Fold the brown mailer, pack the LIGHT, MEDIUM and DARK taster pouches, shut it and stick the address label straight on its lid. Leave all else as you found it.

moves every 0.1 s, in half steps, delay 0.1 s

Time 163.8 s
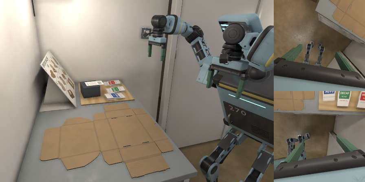C523 R533560527500600500444500583110e600523563 L586564407500600500444500583110e639535358

hold
R500496500 L500496500
R501488501e490504512 L501488501e490504498
R501476501e485500519 L501476501e486502499
R500468500e486490518 L501466501e487492501
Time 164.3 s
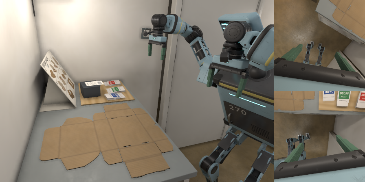C523 R533558527499600500444500583110e599523564 L586562408500600500444500583110e638535358

R500458500500500500500e487480512 L500458500e490484504
R500448500e487474509 L500448500499500501500e491476508
R500448500e490470507 L500448500e495470510
R500456500e493468504 L500454500e498468507
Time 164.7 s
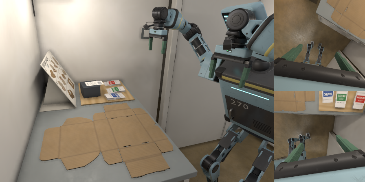C523 R533548527499600499444500583110e596519567 L586552408499600500444500583110e635532359

R500460500e496468504 L500460500e498470504
R500458500e496468504 L500460500e500468506
R500460500e496468504 L500460500e500468506
R500460500e497466503 L500458500e503464506
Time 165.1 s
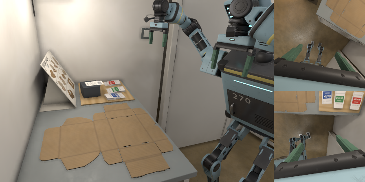C523 R533538527499600499445500583110e594512567 L586543408499600499444500583110e635525360

R500462500e498466504 L500460500e504462504
R500460500e498466504 L500460500e504460504
R500458500499500501500e498464504 L501458501e505458506
R500456500e497464503 L501458501e505456506
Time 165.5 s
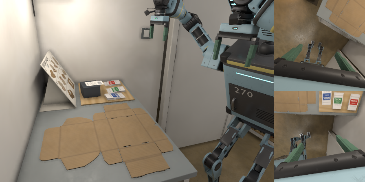C523 R533530527499600499444500583110e593505568 L586534408499600499444500583110e636517361

R500456500e497462503 L500458500e507458505
R500458500e497462503 L500458500e505458506
R500458500e497460503 L500456500e505458506
R500458500e497460503 L500458500e505458506
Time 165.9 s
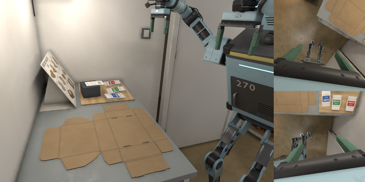C523 R533520528499600499445500583110e593496569 L586524408499600499444500583110e637507363

R500460500e497460503 L500460500e508458506
R500464500e497462503 L499464499e507462505
R499470499e496464504 L499472499e507466505
R497482497501500499500e494472505 L496484498501500499500e506474500
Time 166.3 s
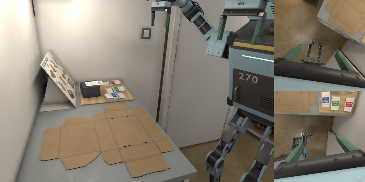C523 R533512528499600499445500583110e592488569 L586516408499600499444500583110e638498364

R497496497e491486502 L496496498
Re494500500
hold
hold
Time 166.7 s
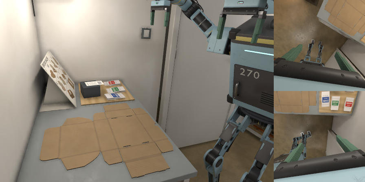C523 R533511527500600500445500583110e591484570 L585516407500600500444500583110e639496364

hold
hold
B504497499
B513490497
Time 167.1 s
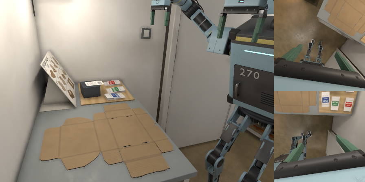C523 R533511527499600499445500583110e591484570 L586515408500600500444500583110e639495364

B523482495
B532475493
B538471491
B541469491
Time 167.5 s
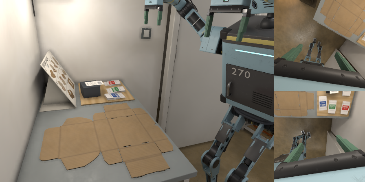C523 R520511530499600499446500584110e582484572 L571515410500600500445500584110e627495366

R500498500 B541469491
B537472492
B530477493
B521483495
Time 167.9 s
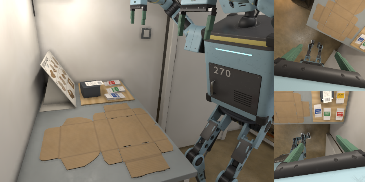C523 R500511536500600499448500586110e562484575 L547515414500600500447500585110e602495368

B510491497
hold
hold
hold
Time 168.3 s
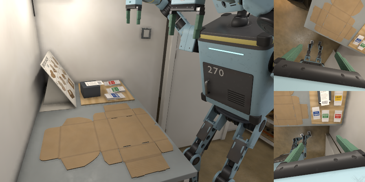C523 R496511538500600499449500586110e556484577 L542515416500600500448500585110e593495370

hold
L494502500
hold
hold
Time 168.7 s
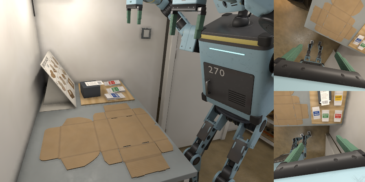C523 R496511538499600499449500586110e556484577 L542515416500600500448500585110e594495370

R501502499500500500470 L504504502501498499470
R500518500e505502506 L511526509512492486500e502506490
R499536501499500501500e506512513 L522552521523482471500e502516482
R499550499 L534570537536470456500e496542474
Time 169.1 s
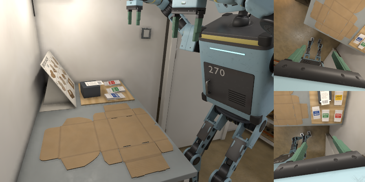C523 R496513538499600499449500586080e557485578 L544519417507600506444499583082e594496369

R500560500497500500500 L542574551544462444500
R499570501496500501500 L543558559545460440500
R499576501 L540540564544458438500
R501582501497500500500 L531518567541456435500
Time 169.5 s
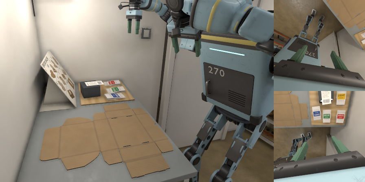C523 R496527538498600497449502586080e556493583 L553533428538583542423503564080e592509363

R500586500496500501500 L520502563540456434500e499572482
R499590501 L507486558539456432500e502564485
R499590501496498501500 L495476554536458429500e502562487
R500588500e515518513 L481468544533460429500
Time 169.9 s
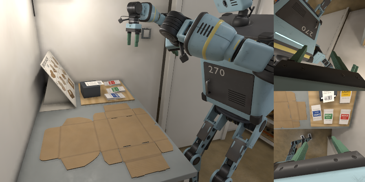C523 R496546538497600494449504586080e555506589 L556532441550543575413529541080e591525359

R501584501499500501500e512506508 L470462538532460428500
R501576501499502501500e511502506 L458458528530462426500
R501574499 L444464519529464425500
R500564492 L430466510527466426500
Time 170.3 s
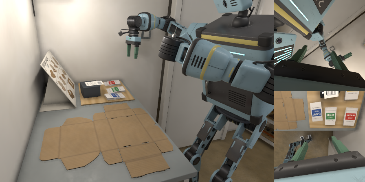C523 R496564538497600492448505586080e557509591 L548524449536498593430566528080e592536357

R502556482 L423470502526468425500
R504544475500502500500 L415480493528468423500
R506532471500504500500 L410492485528470423500e512534495
R506522465500504500500 L406506477526472422500e512528495
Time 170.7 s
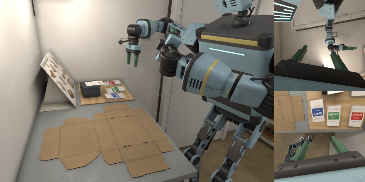C523 R497575533497600492449505586080e555512591 L531519448503467594469589532080e594546357

R506518462501504499500 L404516471528472421500e513528496
R508520458500504497500 L403530464528472421500
R509522457500504497500 L404546460526472422500
R509526454500504500500 L410560458526472422500
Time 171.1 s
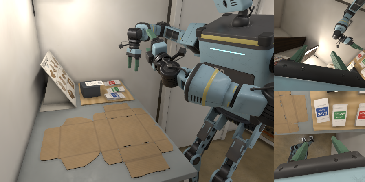C523 R498580525498600493452506588080e549519589 L510523442462459583515586549080e596552356

R509530451500506500500 L419572455526472422500
R511534450500506497500 L427586453526472422500
R509536448500504497500 L436598453526472422500
R508540447501504499500 L448608452523472422500
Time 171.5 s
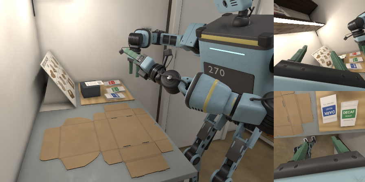C523 R501586514499600493456506590080e542533585 L493540432427477564546554571080e598558356

R509542448501506499500 L464616452522470423500
R511542447501506499500 L481624452521470422500
R511544447499504499500 L498630456519468420500
R509546448499504499500e481548461 L516630455518466422500
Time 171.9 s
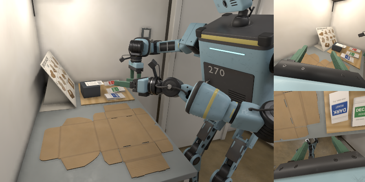C523 R503595502500600493460506591080e535551577 L486566421413516546548511587080e601566358

R509546451501506499500 L535632458515466421500
R509544454501506499500 L553628460511466420500e504504499
R509546457 L571622462508466420500e500496497
R508544458500504500500 L590610462502466419500e500494494
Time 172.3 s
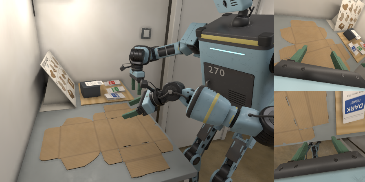C523 R505605492501600494463506593080e531561568 L495594413426561529520479596080e603571360

R507540461500504500500 L606598462499466419500e499494496
R507536464499504499500 L622580462494468419500e497492494
R506532468 L629562463490470420500e496488496
R505530473500502500500 L615540468488476433500
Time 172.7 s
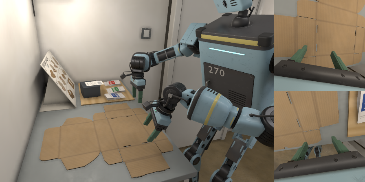C523 R507614483502600493466507594080e530570561 L519614405468594515482479596080e603570359

R505524479 L589520473488484448500
R502514487500502500500 L550508484493492471500
hold
L500500500500500497500
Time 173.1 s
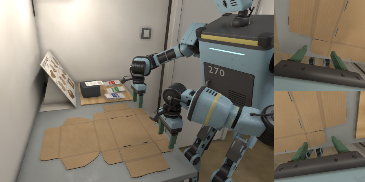C523 R508618480502600493468507594080e530573557 L535618400497600507467493594080e603569358

R500500500
hold
R501506499 L500502500
R503530492 L500522503
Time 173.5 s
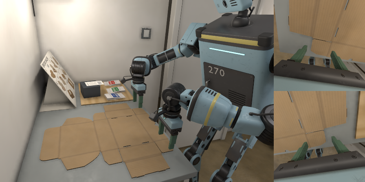C523 R508618480502600493467507594080e530574557 L535618400498600507467493594080e603569358

R506554486 L501544504
R506552489 L500544506
R502532493 L498528504
R501514499 L500514503
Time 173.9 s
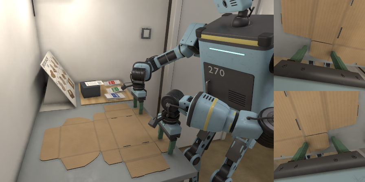C523 R508627478502600493468507594080e531577555 L535626401498600507467493594080e603572360

hold
R501512499
hold
R502512496 L499504501
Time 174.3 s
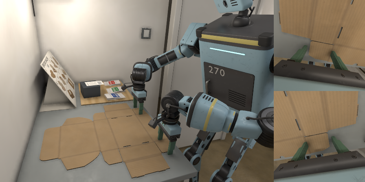C523 R508627478501600495468505594080e531578554 L535626401498600506467493594080e603573360

R505508487 L495504513
R510502478 L492502521
R510496478 L493494520
R506486486 L497486511
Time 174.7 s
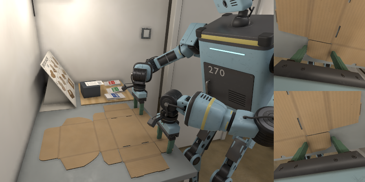C523 R509627475501600495468505594081e531578552 L534626404498600506467494594081e602573362

R505470487 L497470511
R505460485 L494458517504502502500
R508452479485498495500 L492452524514502506500
R507454480475498490473 L493454522525500510473
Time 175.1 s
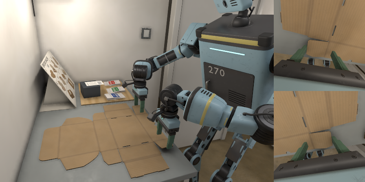C523 R510621474502600494468506594082e529578551 L534620405498600506467493594082e601571362

R497484511467500487500 L505484490534500510500e544510462
R487516545462500486461 L518516454538502512460
R488538543461498487500 L518538454539502513473
R490538528464500490500 L510540469535500512500
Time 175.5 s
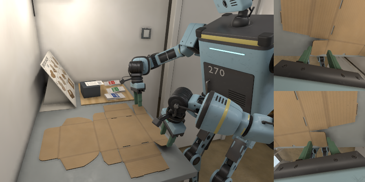C523 R508619479511595471469531590042e534573563 L536618400490595530469469590045e609573355

R494524517478500493500 L505526485521498508500
hold
R499500501 L499500499
hold
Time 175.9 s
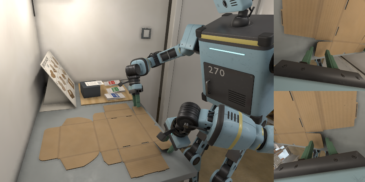C523 R507623482514590458470544585040e539571571 L536622397485590541471456585040e618578352

R501502499499502499500 L499502501503500500500
R505500485485502495500 L494500514515502505500
R508494473473500492500 L488496525527502508500
R509478468480500493500 L487482531520500507500
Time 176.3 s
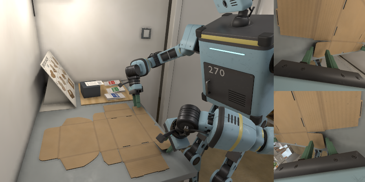C523 R508623480516586452472551581040e540572571 L535623399484586548472449582040e619579352

R512462462 L487464536
R515456457 L485454543
R516456455 L484456545
R516466450504500502500 L483466553496500498500
